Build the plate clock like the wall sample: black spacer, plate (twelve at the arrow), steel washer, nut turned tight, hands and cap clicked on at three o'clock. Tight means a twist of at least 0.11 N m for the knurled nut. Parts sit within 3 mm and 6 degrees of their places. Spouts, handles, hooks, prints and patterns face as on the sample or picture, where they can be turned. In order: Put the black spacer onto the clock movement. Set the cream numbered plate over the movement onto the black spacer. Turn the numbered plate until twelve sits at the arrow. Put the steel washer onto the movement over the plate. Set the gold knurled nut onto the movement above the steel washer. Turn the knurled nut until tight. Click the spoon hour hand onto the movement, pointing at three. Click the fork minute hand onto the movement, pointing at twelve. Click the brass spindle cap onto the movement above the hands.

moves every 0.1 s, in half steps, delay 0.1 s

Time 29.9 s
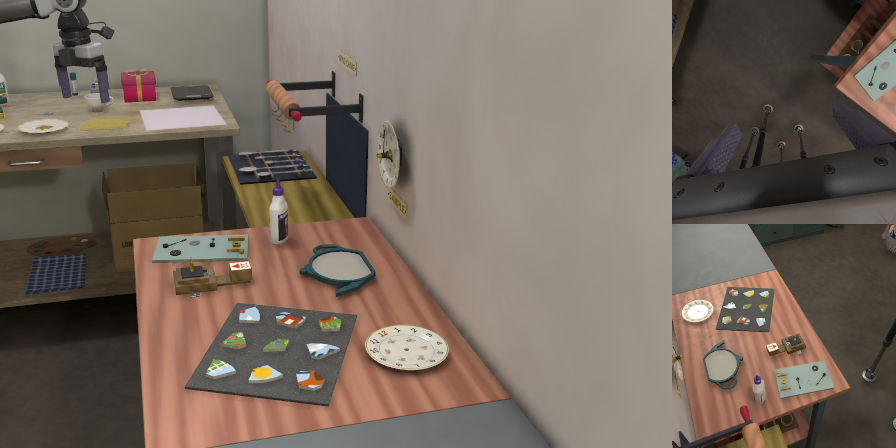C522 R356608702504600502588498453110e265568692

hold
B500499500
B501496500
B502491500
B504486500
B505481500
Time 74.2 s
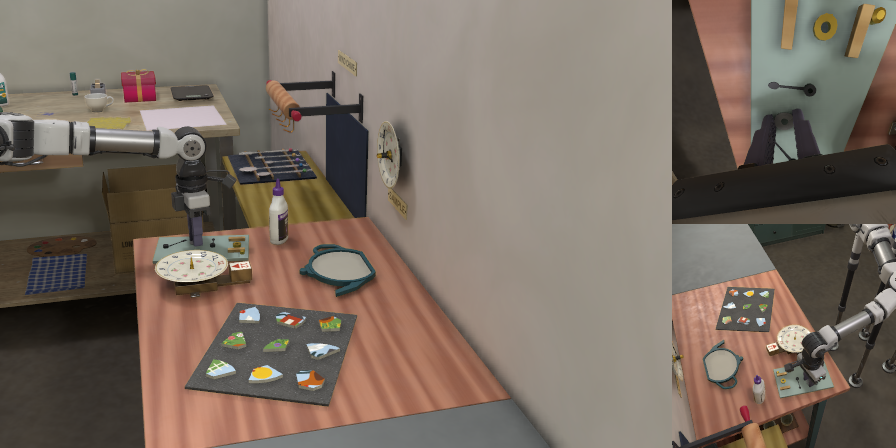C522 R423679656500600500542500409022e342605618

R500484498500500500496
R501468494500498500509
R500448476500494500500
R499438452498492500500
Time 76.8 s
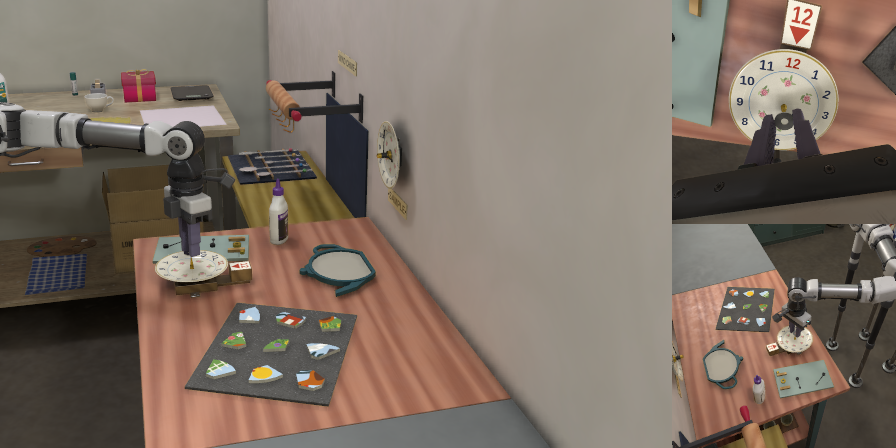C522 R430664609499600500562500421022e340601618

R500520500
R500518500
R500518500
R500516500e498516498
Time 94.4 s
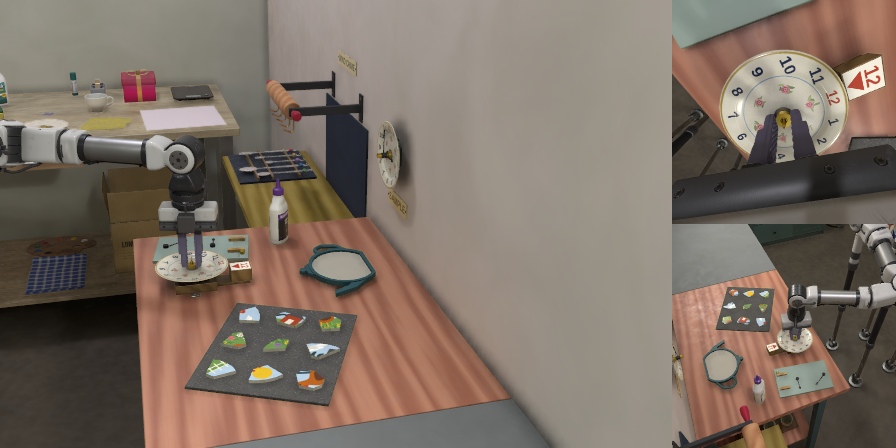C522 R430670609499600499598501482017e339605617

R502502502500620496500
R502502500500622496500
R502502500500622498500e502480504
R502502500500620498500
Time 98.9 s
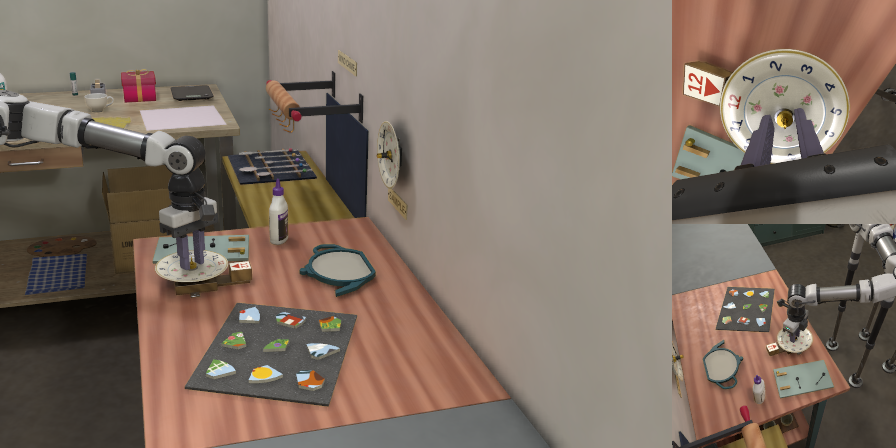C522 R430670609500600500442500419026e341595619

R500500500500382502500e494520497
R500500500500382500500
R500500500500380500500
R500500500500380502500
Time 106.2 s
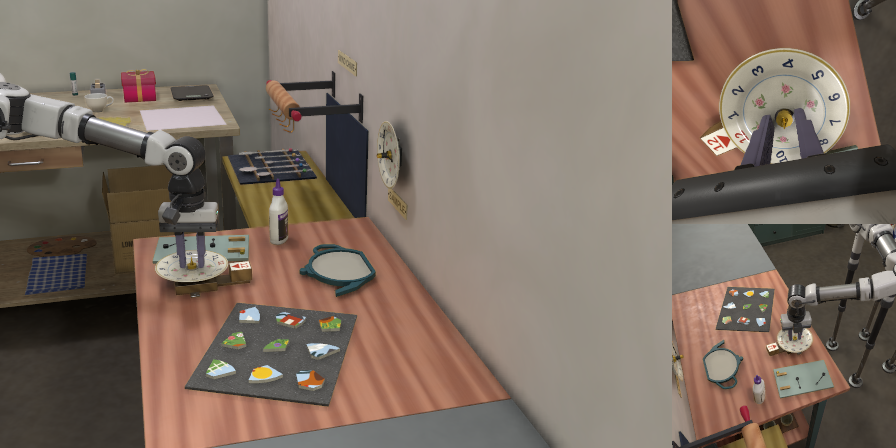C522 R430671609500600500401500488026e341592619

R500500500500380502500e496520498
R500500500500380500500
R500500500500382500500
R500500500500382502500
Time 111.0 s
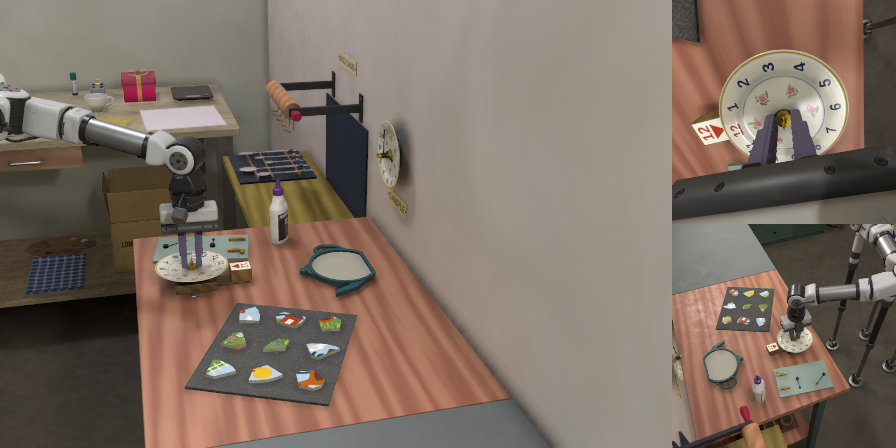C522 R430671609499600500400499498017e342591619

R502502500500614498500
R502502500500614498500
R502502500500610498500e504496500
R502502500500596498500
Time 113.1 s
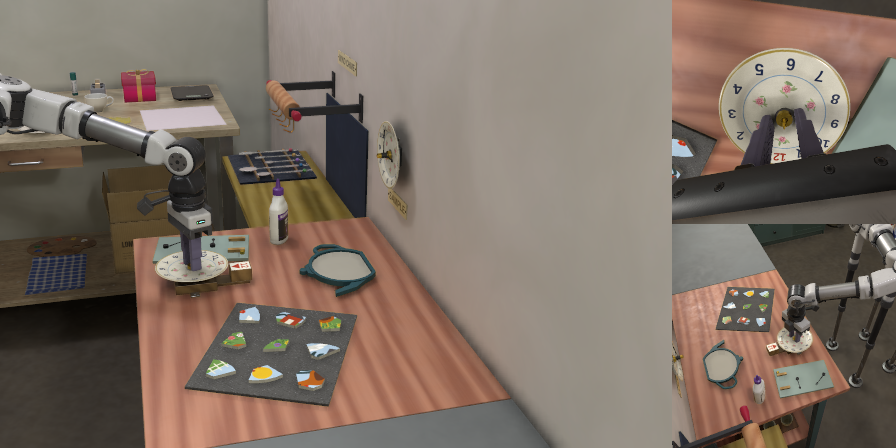C522 R430671609500600500438500578026e342588619

R500500500500390502500
R500500500500390502500e494512499
R500500500500390502500
R500500502500390502500
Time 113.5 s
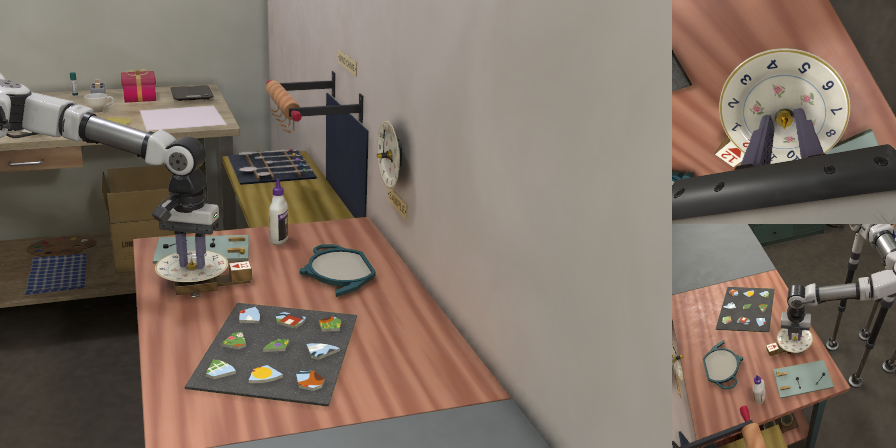C522 R430671609500600499400500504026e341591619

R500500500500390502500e494514499
R500500500500390502500
R500500500500390502500e498522498
R500498500502390502500
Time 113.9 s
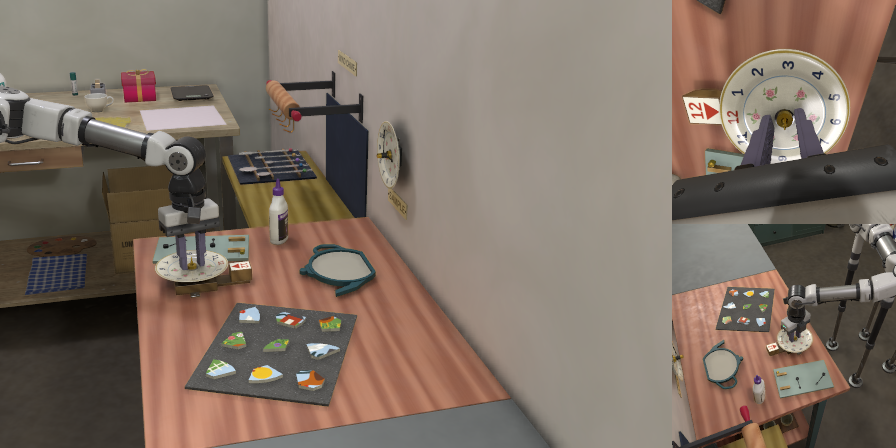C522 R430671609500600500425499434026e341594619

R500500500500390500500
R500500500500390500500
R500500500500390502500e496520498
R500500500500390502500
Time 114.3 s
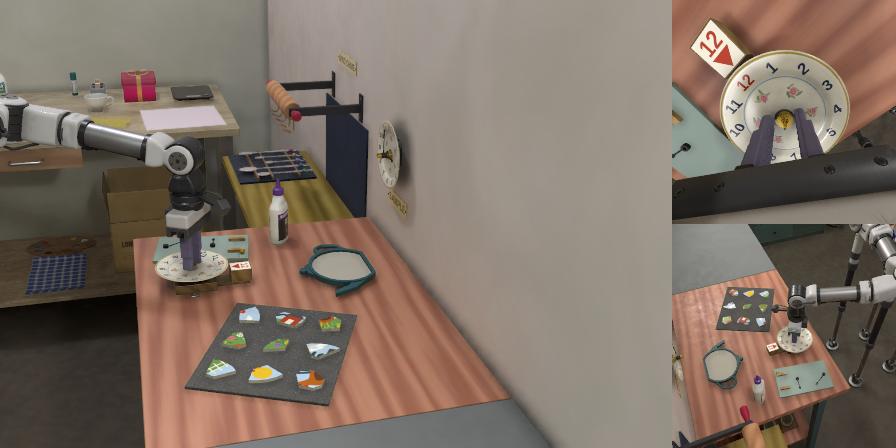C522 R430671609500600500483500401026e340596619

R500502500500390502500
R500500502500390502500
R500500500500390502500e498524496
R500500500500390502500
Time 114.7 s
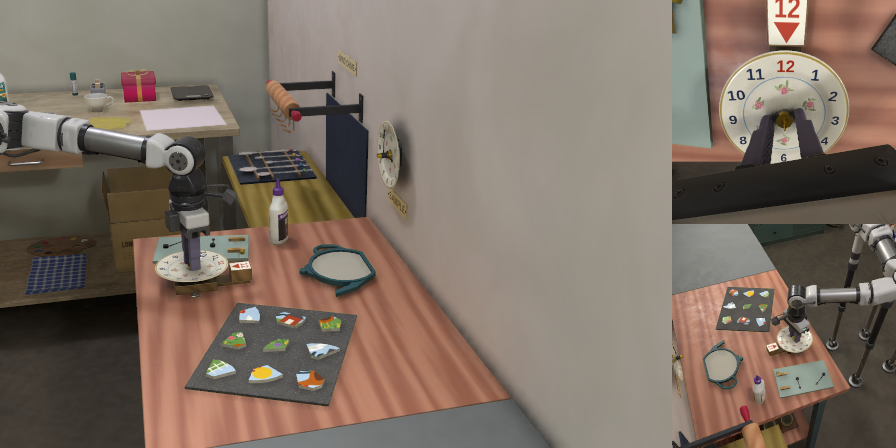C522 R430671609500600500564500423026e340601618

R500500500500390502500
R500500500500390502500
R500500500500392502500e496522496
R500500500500406502500
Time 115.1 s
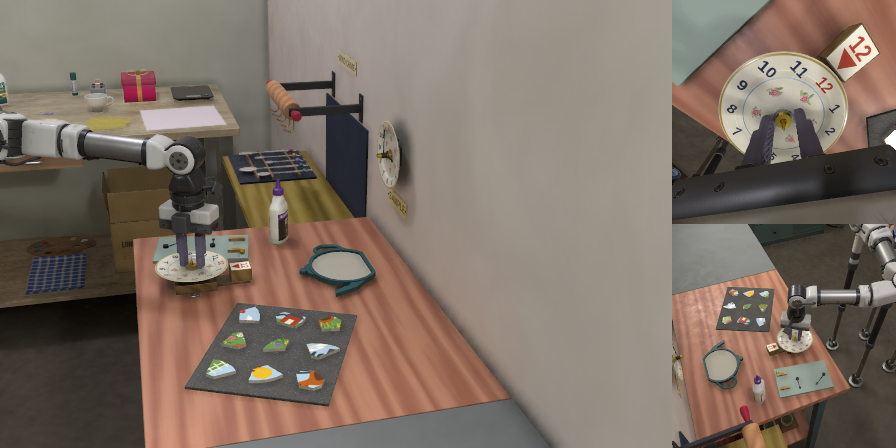C522 R430671609500600500598500479026e339604617

R500500500502424500500
R500500500502456500500
R500500500500482500500
R500500500
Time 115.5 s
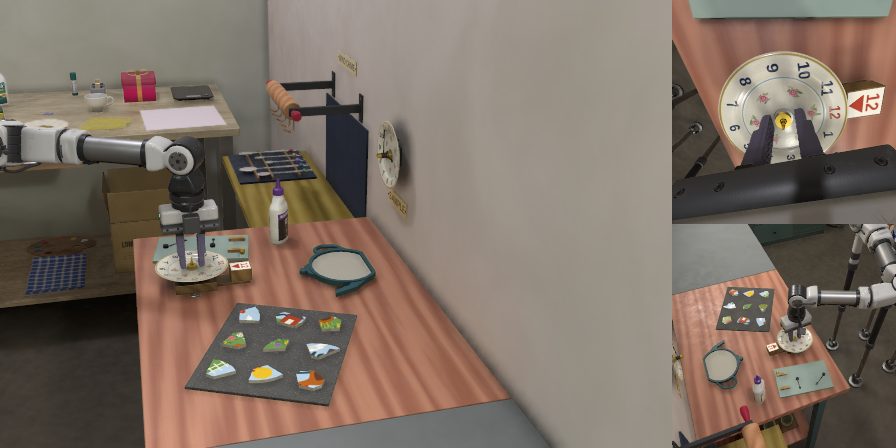C522 R430671609500600500595500532026e339608617

R500500500500500500488
hold
hold
hold
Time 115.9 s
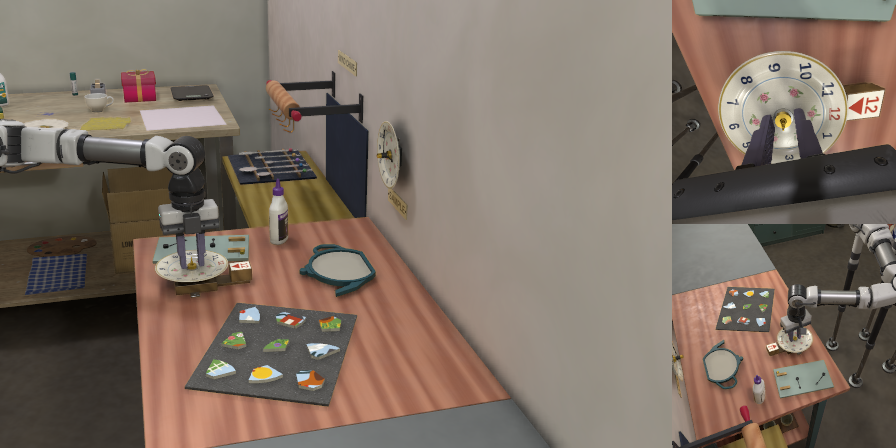C522 R430671609500600500594500534018e339608617

R502500500500506500500
R502500500500528500500
R502502500500556498500
R502502500500584498500e500488502
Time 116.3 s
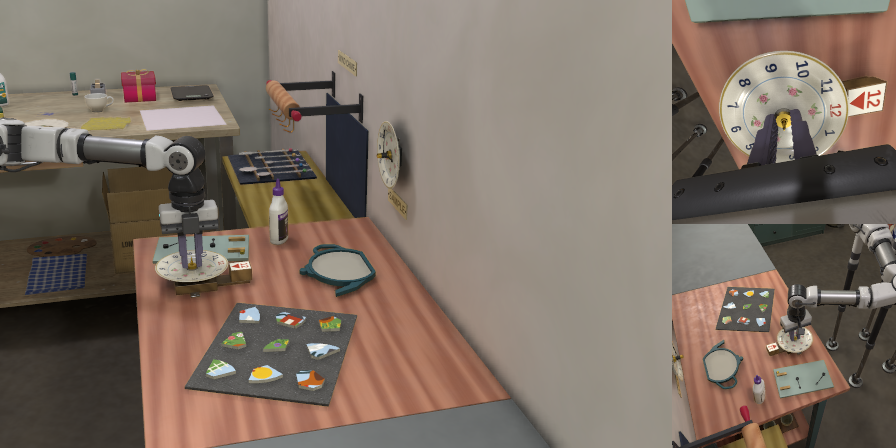C522 R430671609500600500599500516017e339606617

R502502500500602498500
R502502500500610498500
R502502500500612498500
R500502500500612498500
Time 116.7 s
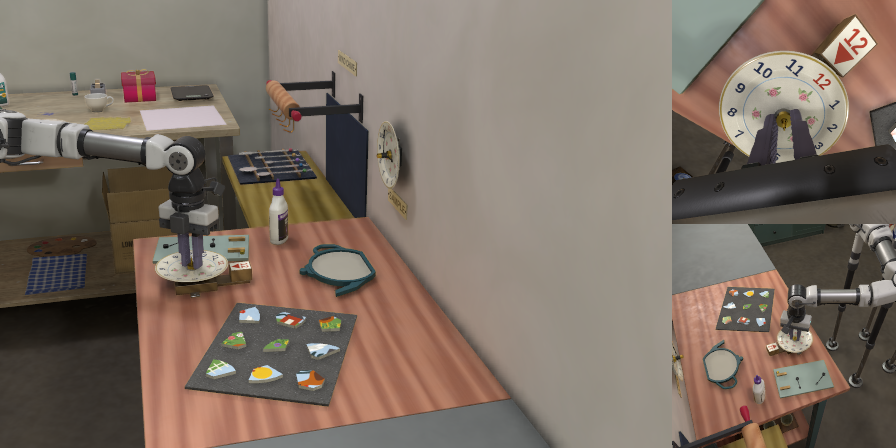C522 R430671609500600500584500445017e340602618

R500502500500612498500
R500502500500612498500e502488502
R500502500500612498500
R500502500500612498500
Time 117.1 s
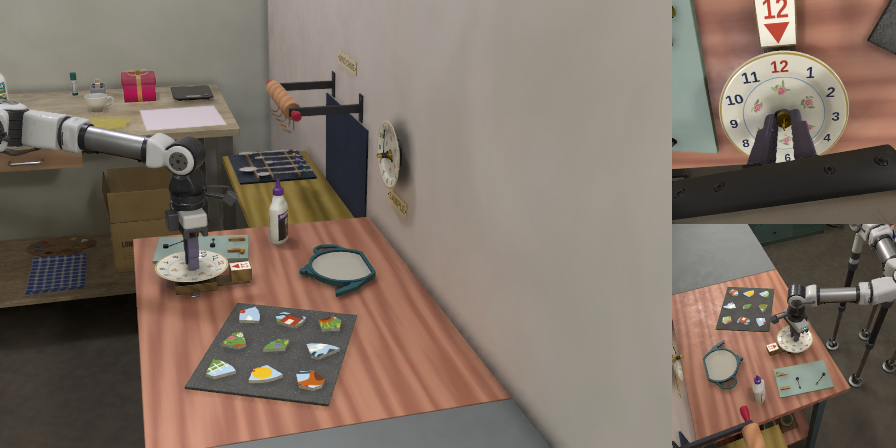C522 R430671609500600500521500402017e340598618

R500502500500612498500
R500502500500612498500
R500502502500612498500
R500502502500612500500
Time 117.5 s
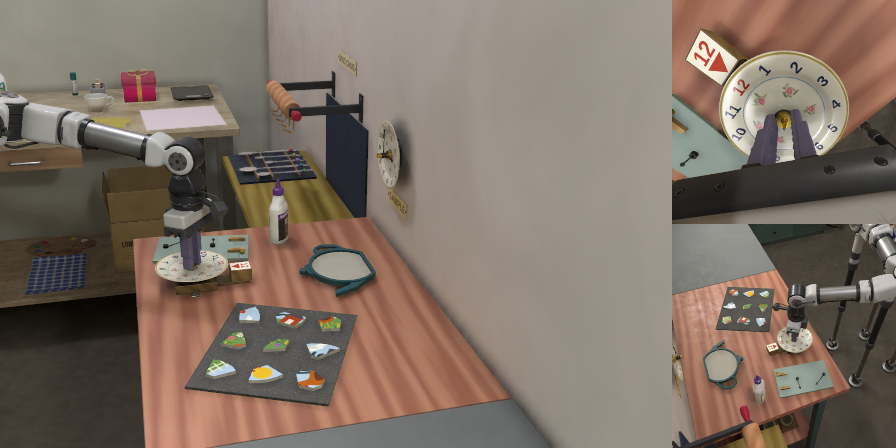C522 R430671609500600500446500416017e341594619

R500502502500610500500
R500502502500596498500e502494500
R502502502500576498500
R502502502500544498500
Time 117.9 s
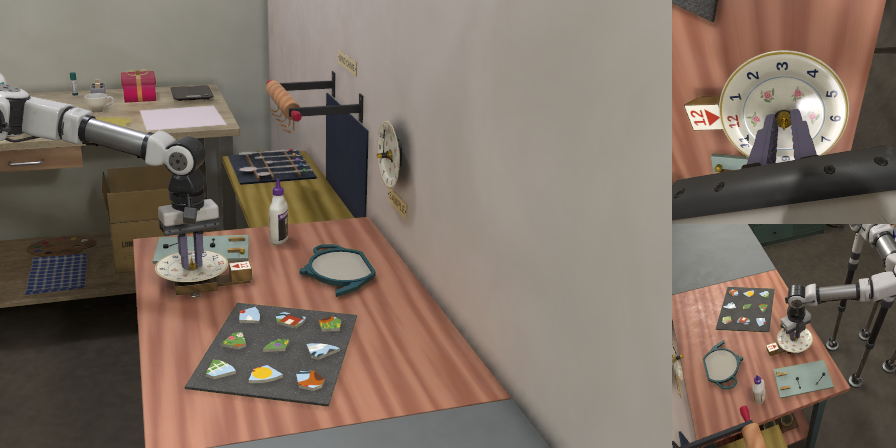C522 R430671608500600499405500468017e341592619

hold
hold
R502502502502500500500
hold
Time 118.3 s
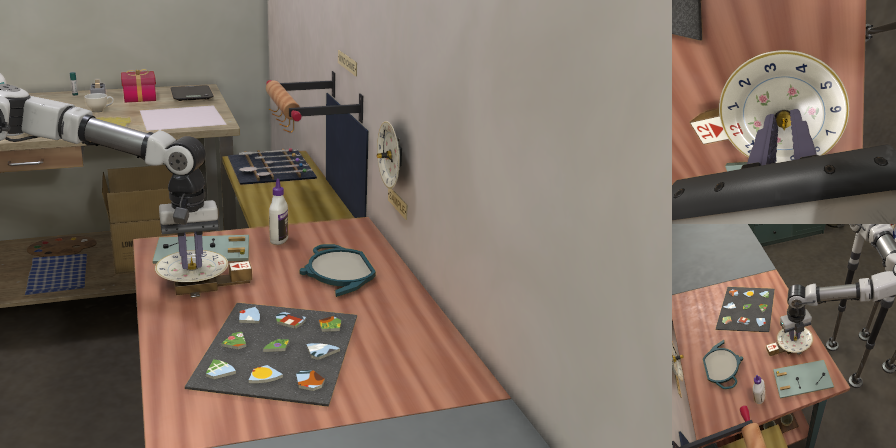C522 R430671608500600499403499476017e341592619

hold
R502502502500524498500
R502502502500552498500
R502502502500578498500
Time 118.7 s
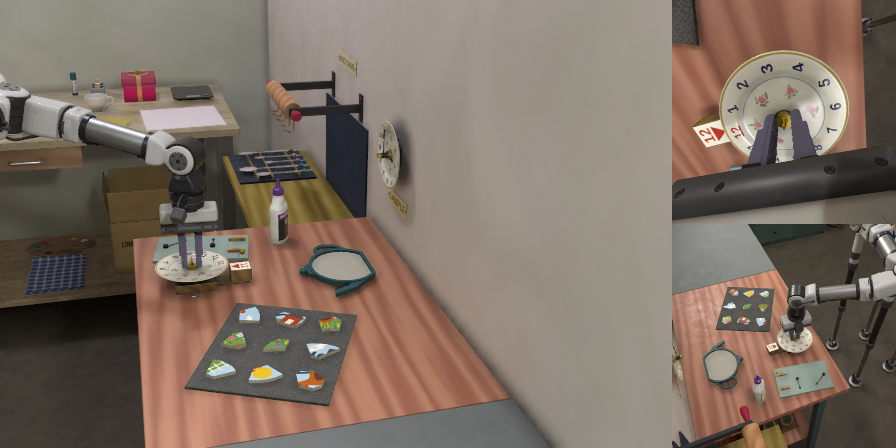C522 R430671608500600499401500486017e342592619

R502502502500594498500
R502502502500602496500
R502502502500602496500
R502502502500590498500e502496500
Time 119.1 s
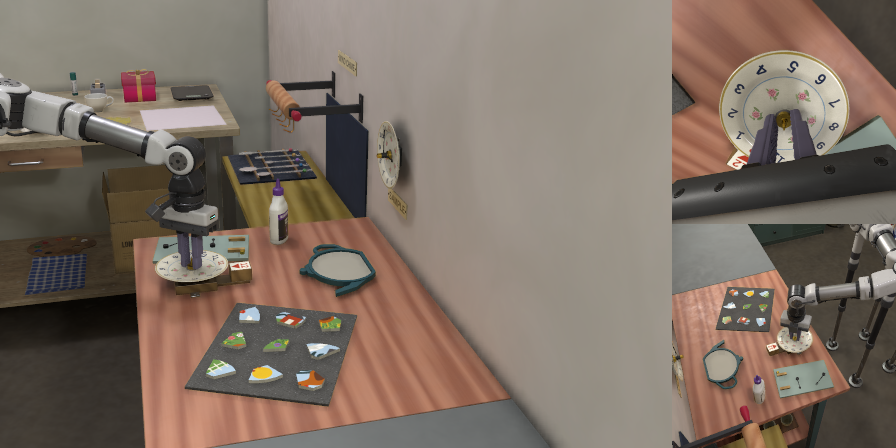C522 R429671609500600499417500556017e342589619

R504502502502572498500
R504502502502542498500
hold
R504502502500502498500
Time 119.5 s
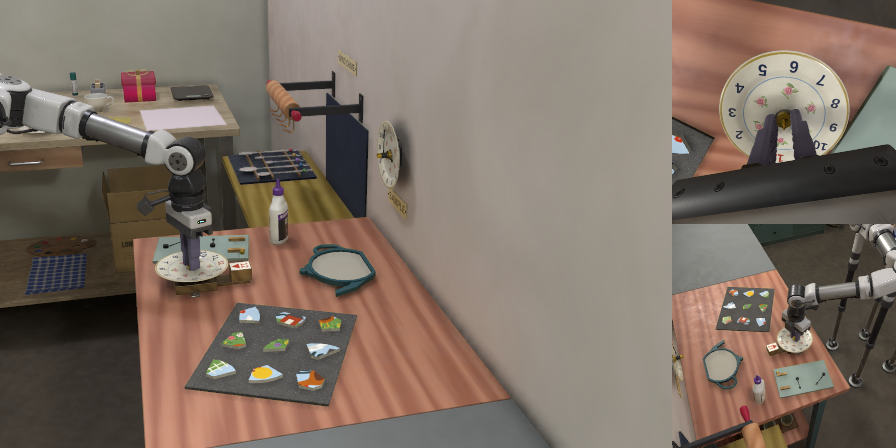C522 R429671609499600500441500581017e342588619

hold
hold
R504502502500498498510
R504502502500498498509
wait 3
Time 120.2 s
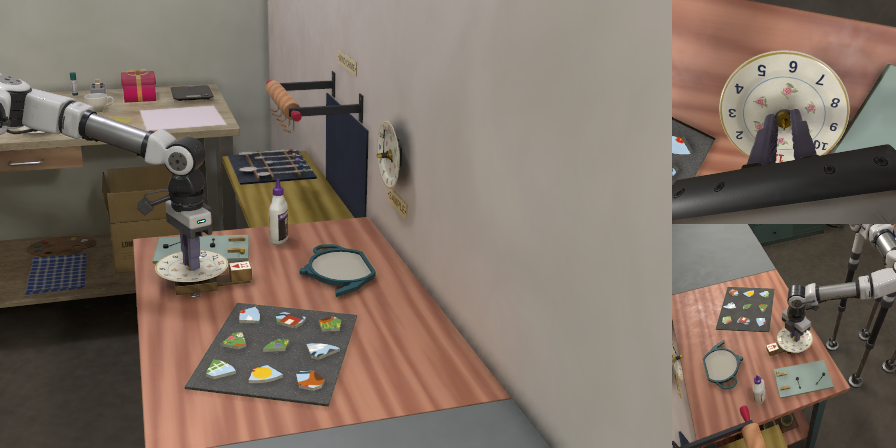C522 R429671609500600500441500581018e342588619

hold
R500498500500486500500
R500498500500460500500
R500500500500432502500
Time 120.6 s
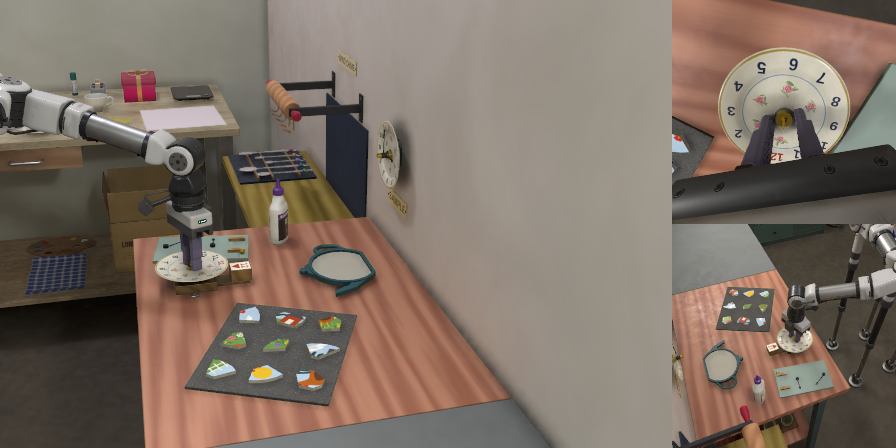C522 R430671609500600500439500579026e342588619

R498500500500410502500e494514499
R500500498500396502500
R500500500500392502500
R500500500500390502500
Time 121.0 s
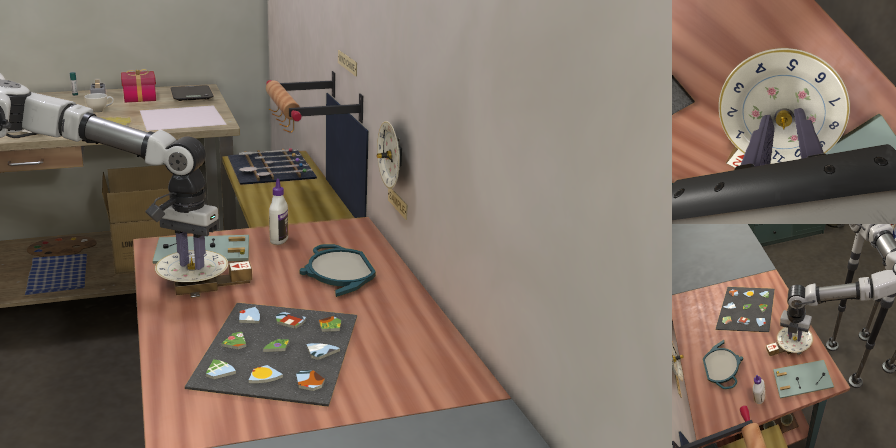C522 R430671609500600500403500523026e342591619

R500500500500390502500e494512499
R500500500500390500500
R500500500500392500500
R500500500500392502500e498518498
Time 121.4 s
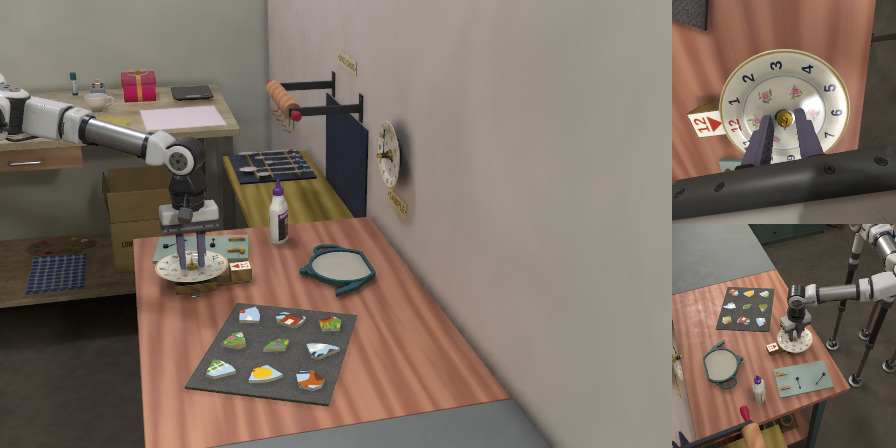C522 R430671609500600500409500458026e341592619

R500500500500392502500
R500500500500390502500
R500500500500390502500
R500498500500390502500e498520498
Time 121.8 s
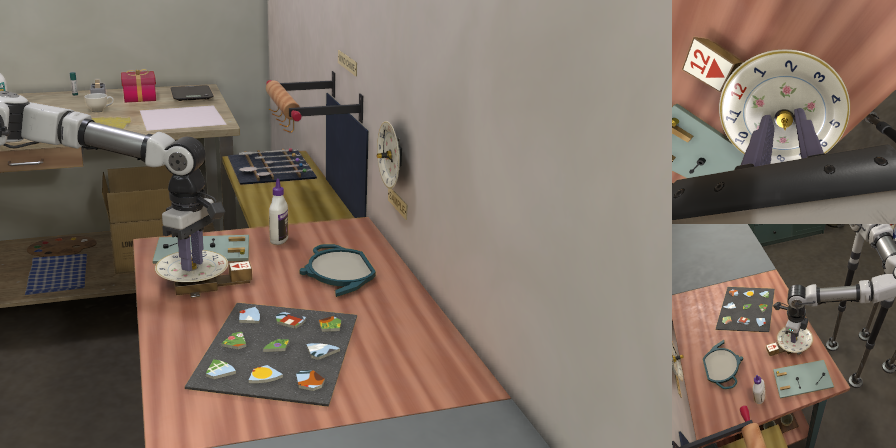C522 R430671609500600500463500407026e340595619

R500500500500392502500
R500500500500400500500
R500500502500414500500
R500500500500440502500
